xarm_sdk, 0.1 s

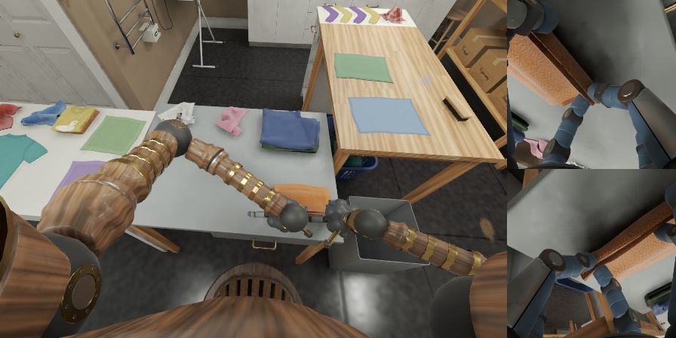R 421 -281 836, 40 8 -91, 90 16 41, 3, tips 0 -6 176, 116 0 177, -1 16 180, -115 0 177. L 422 -70 835, 40 8 -91, -90 -17 -41, 2, tips 0 7 177, 116 0 177, 0 -14 180, -116 0 177. Base. Head 5 58. Camera 103 3 1671, 52 5 -85, 9 -100 0
right.set_servo_cartesian([420.6, -281.3, 836.1, 156.0, -0.3, 100.5])
right.set_gripper_position(12)
right.move_thumb(0.0, -6.1, 176.3)
right.move_index(115.7, -0.1, 177.0)
right.move_middle(-0.6, 16.3, 179.7)
right.move_ring(-115.2, 0.0, 176.8)
left.set_servo_cartesian([422.0, -70.1, 835.1, -155.9, 0.1, -79.2])
left.set_gripper_position(8)
left.move_thumb(0.0, 7.4, 177.0)
left.move_index(115.7, -0.1, 177.0)
left.move_middle(0.5, -14.0, 179.5)
left.move_ring(-115.6, 0.0, 177.2)
base.move(0.0, 0.0, 0.0)
head.move(5.0, 58.0)

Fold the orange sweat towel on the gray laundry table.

right.set_servo_cartesian([431.4, -281.4, 847.2, 156.0, -0.3, 100.5])
right.set_gripper_position(0)
right.move_thumb(0.0, 20.4, 155.5)
right.move_index(115.6, -0.2, 177.0)
right.move_middle(0.3, -29.4, 142.0)
right.move_ring(-115.7, 0.0, 176.7)
left.set_servo_cartesian([432.8, -70.1, 846.5, -155.9, 0.1, -79.1])
left.set_gripper_position(0)
left.move_thumb(0.0, -21.0, 155.0)
left.move_index(115.6, 0.0, 177.0)
left.move_middle(-0.5, 31.6, 140.5)
left.move_ring(-115.5, 0.0, 177.3)
base.move(0.0, 0.1, 0.0)
head.move(4.9, 58.0)
